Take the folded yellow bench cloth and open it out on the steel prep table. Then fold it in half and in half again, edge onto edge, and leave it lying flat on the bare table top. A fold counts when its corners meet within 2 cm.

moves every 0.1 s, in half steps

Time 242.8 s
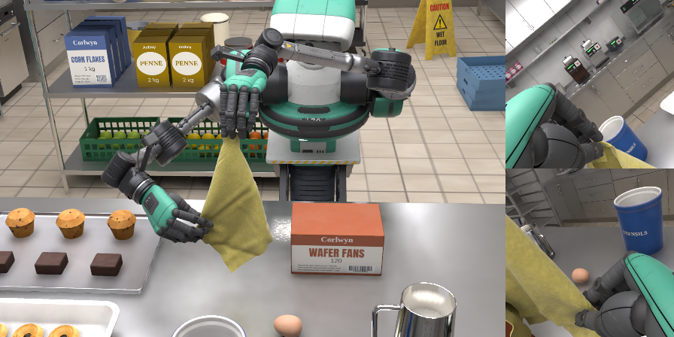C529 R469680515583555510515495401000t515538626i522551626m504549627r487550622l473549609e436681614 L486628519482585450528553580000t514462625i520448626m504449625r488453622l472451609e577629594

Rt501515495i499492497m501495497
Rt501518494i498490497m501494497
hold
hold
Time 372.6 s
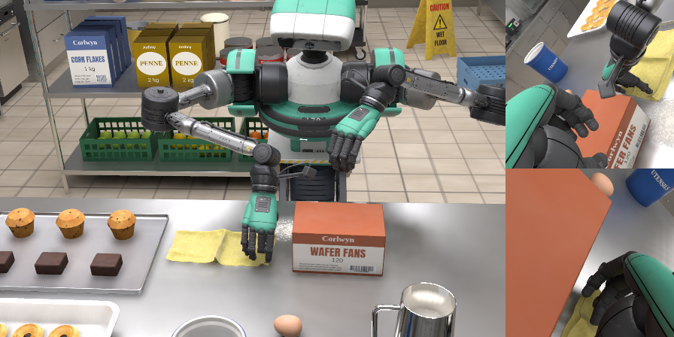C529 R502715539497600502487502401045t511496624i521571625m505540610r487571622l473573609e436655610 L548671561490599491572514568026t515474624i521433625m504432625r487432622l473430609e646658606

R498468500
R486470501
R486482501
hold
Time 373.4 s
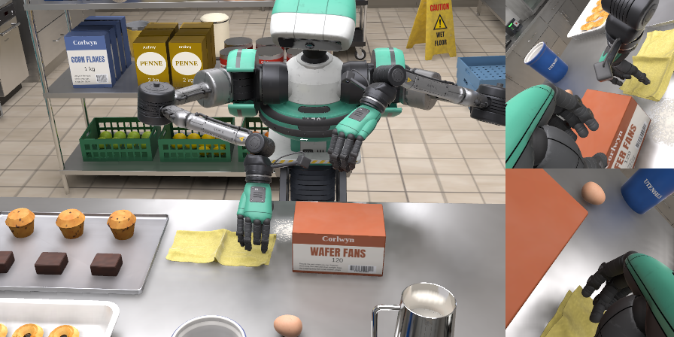C529 R499709539497600502491502400046t512496624i521570625m505543613r487570622l473573609e433652614 L548671561490599491572514568026t515474624i521433625m504432625r487432622l473430609e646658607

R476486510500466498500t502512500
R473484509501462498500t501512500
R473486509501462496500t500514500
R473488509499462496500t500516500
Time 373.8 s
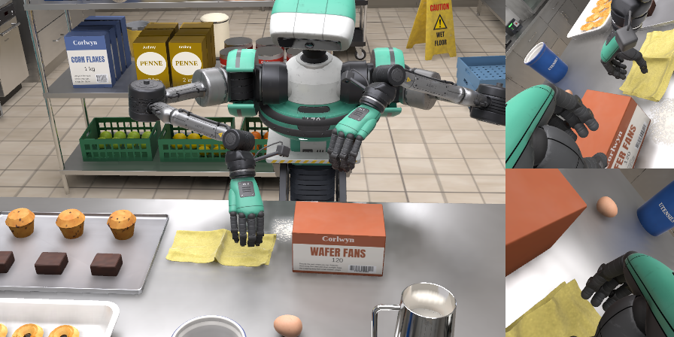C529 R493705541499600501520501402041t515512624i521568625m504567625r487568622l473570609e426653621 L548671561490599491572514568026t515474624i521433625m504432625r487432622l473430609e646658607

R473488509500462498500t500511500i500501500
R473490509501462498500t500505500i500497500m500499500
R475494508501462498500t500502500i500499500m500501500
R479496507500462500500t500502500i500501500
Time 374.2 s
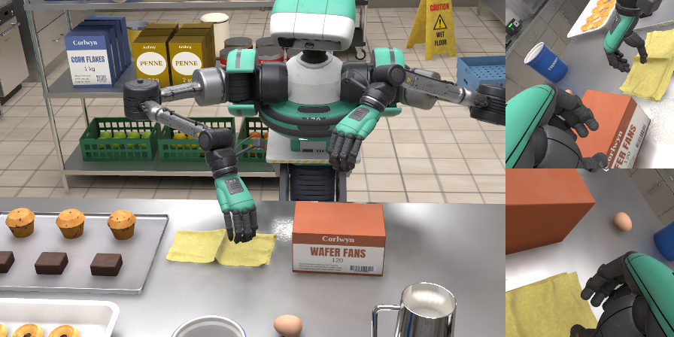C529 R488703543500600500547500412029t515522624i521566625m504566625r487568622l473570609e421655628 L548671561490599491572514568026t515474624i521433625m504432625r487432622l473430609e646658607

R481498507500462500500t500507499i500499500m500499500e493500512
R479500507502462500500t500503500i500501500m500500501
R479500507502462500500t500503500i500499500m500499500
R480502509500462500500t499500500i500501500m500501500
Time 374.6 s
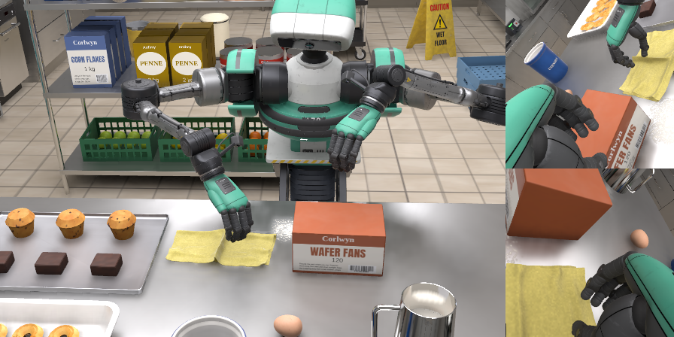C529 R484703544500600501569500428026t515526624i521567625m504567626r487568622l473570609e420656630 L548671561490599491572514568026t515474624i521433625m504432625r487432622l473430609e646658606

R480500509500462500500
R477500508500462500500
R479500507500462500500
R479502507502462501500
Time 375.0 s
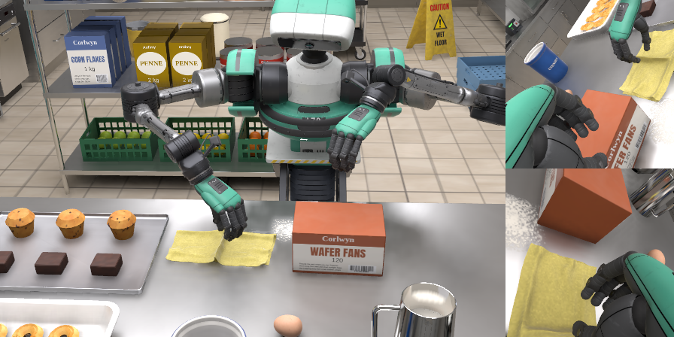C529 R479703546500600500587500450026t515527624i521567625m504567625r487568622l473570609e420658630 L548671561490599491572514568026t515474624i521433625m504432625r487432622l473430609e646658606

R479500507500462502500
R483500506500462500500
R485504506502464500500
R489518505502476500500
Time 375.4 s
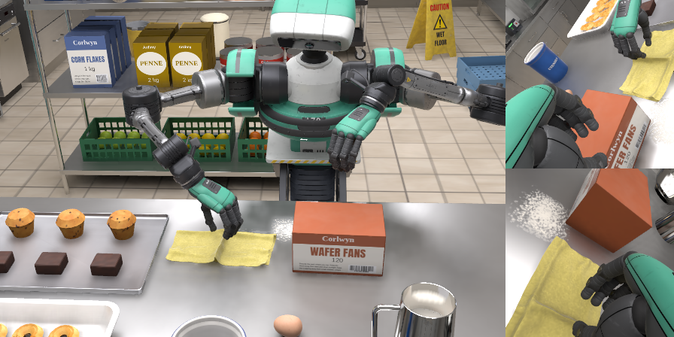C529 R475704547500600500597500476026t515527624i521567625m504567625r487568622l473570609e421660627 L548671561490599491572514568026t515474624i521433625m504432625r487432622l473430609e646658606

R493530504500490500500e501504498
R495522503
hold
R500500500500500500500
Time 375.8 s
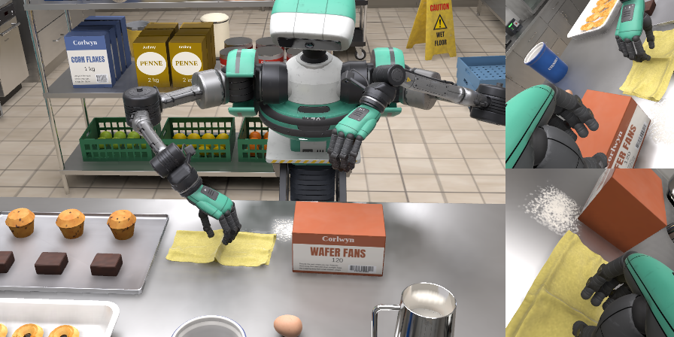C529 R474708548500600500598500480026t515527624i521567625m504567625r487568622l473570609e421660627 L548671561490599491572514568026t515474624i521433625m504432625r487432622l473430609e646658607

hold
R500502500
R500520502
R501538504
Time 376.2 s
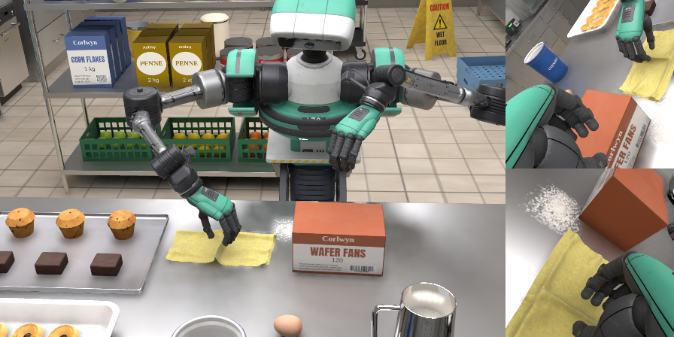C529 R474710548500600500598500480026t515527624i521567625m504567625r487568622l473570609e421661627 L548671561490599491572514568026t515474624i521433625m504432625r487432622l473430609e646658607

R501540504
R500530502
R500522502
R500518502
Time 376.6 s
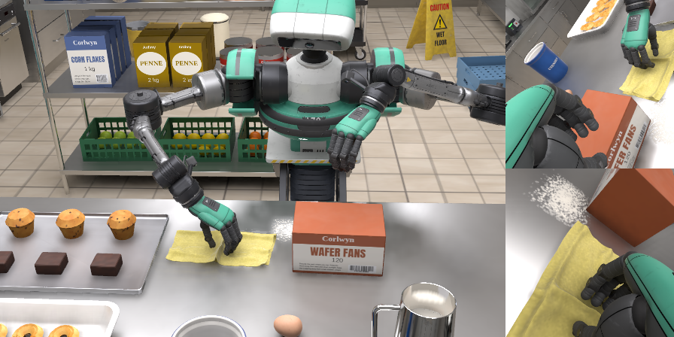C529 R474716548500600500598500480025t515526624i521566625m504566625r487568622l473570609e421663627 L548671562490599491572514568026t515474624i521433625m504432625r487432622l473430609e646658607

Ri500501501
R498514500t501500500
R498510500t501503500r500496500l500495500
Rt501508499i500499500m500499500r500495500
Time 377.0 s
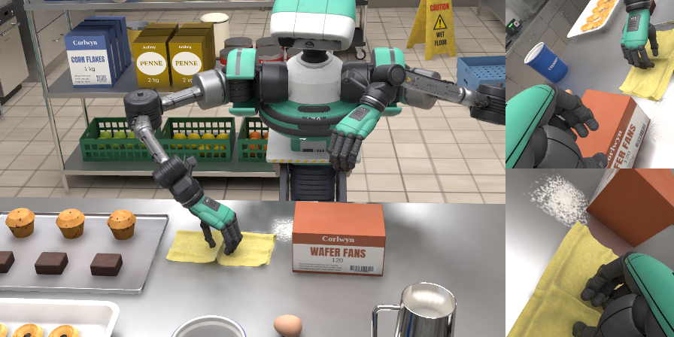C529 R474716548500600500598500480025t515526624i521566625m504566625r487567622l473569609e421663627 L548671562490599491572514568026t515474624i521433625m504432625r487432622l473430609e646658607

Ri500498500l500495500
Rr500497500l500497500
Rt500501500i500499500m500499500r500498500
Rt500499500r500498500l500498500
hold
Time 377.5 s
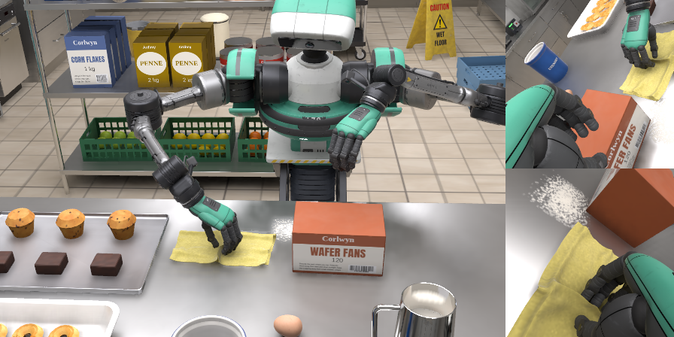C529 R475716548500600500598500480017t515533623i521564625m504565624r487562622l472564609e421664627 L549671562490599491572514568026t515474624i521433625m504432625r487432622l473430609e646658607

Rt501504499i500498500m500498500r500499500
R496512501t501507498i500496499
Rm500498500
Rt500505499m500498500r500499500l500499500
